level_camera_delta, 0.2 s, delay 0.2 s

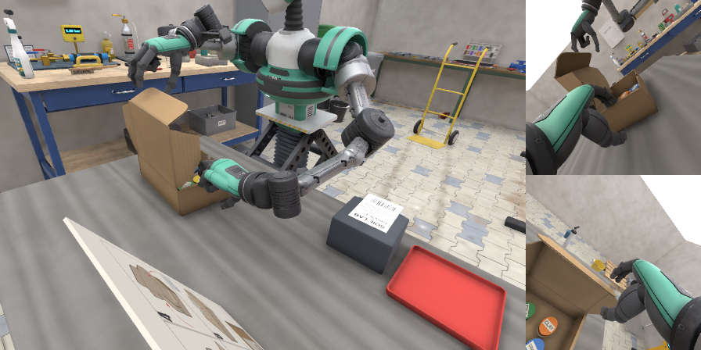R -251 160 680, -31 92 -23, -62 -39 -68, 60, tips 15 9 124, 24 84 125, 6 85 125, -10 40 67, -22 39 59. L -84 351 531, -45 81 38, 59 59 -55, 59, tips 16 -10 124, 23 -84 125, 6 -84 125, -10 -40 66, -21 -39 60. Base. Camera 409, 3 49 87, 100 -7 0

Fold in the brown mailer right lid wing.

R403528472531461481500t500500500i500500500m500500500r500500500l500500500 L500518500498499495484t500500500i500507500m500516499r500500500l500500500 B500500500
